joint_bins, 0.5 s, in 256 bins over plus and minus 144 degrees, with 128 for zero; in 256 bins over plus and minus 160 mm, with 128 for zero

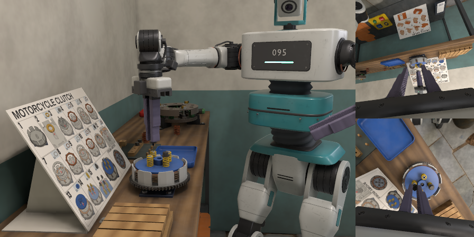R joints 89 24 -77 64 -96 101 -128, 581 -173 962, 0 0 -100, 21 98 0, 13. L joints 4 47 16 121 101 -82 -41, 415 216 997, 33 -80 -50, 92 38 0, 40. Torso joints 343. Base. Camera 1229 463 1196, -75 -63 -20, -64 77 -2

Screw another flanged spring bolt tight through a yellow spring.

127 128 128 128 128 127 128 0 128 128 128 128 128 128 128 80 128 128 128 128
